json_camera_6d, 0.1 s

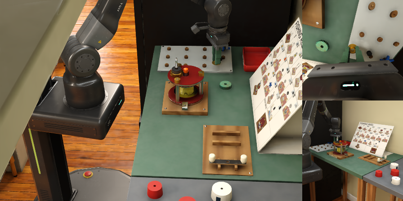R 254 -159 1919, 4 81 58, -25 -55 79, 17. Base. Camera 1041, -4 -81 -58
{"arm": {"position": [0.254, -0.159, 1.919], "rotation": [-0.968, 0.178, -0.178, -0.248, -0.555, 0.794], "gripper": 0.017}, "base": [0.000, 0.000, 0.000]}

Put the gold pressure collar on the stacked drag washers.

{"arm": {"position": [0.222, -0.165, 1.873], "rotation": [-0.981, 0.143, -0.130, -0.188, -0.564, 0.804], "gripper": 0.000}, "base": [0.000, 0.000, 0.000]}
